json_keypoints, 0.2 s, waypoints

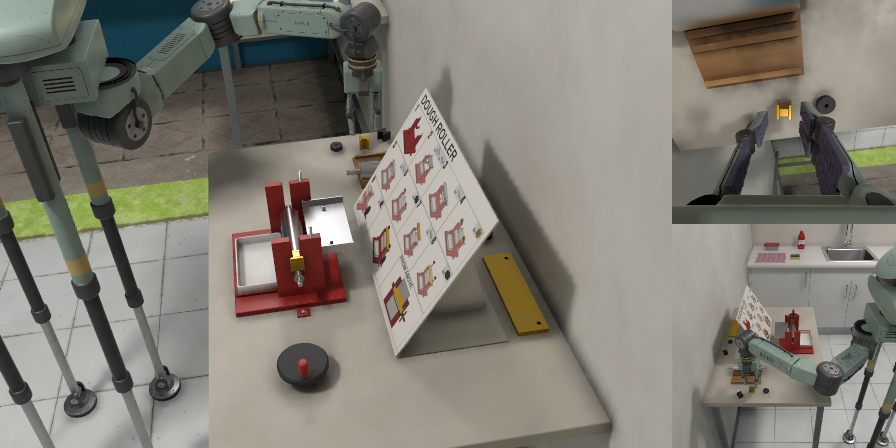R 754 98 67, -1 0 -100, -99 14 1, 41. Base. Camera 532 -1299 889, 8 78 -62, 99 -14 -5
{"arm": {"points": [754.5, 98.0, 186.9, 783.8, 94.0, 66.7, 723.8, 102.6, 67.1]}, "base": [0.0, 0.0, 0.000]}

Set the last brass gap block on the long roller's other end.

{"arm": {"points": [753.0, 98.2, 187.0, 783.2, 94.1, 67.0, 723.2, 102.7, 67.0]}, "base": [-0.1, 0.0, 0.000]}
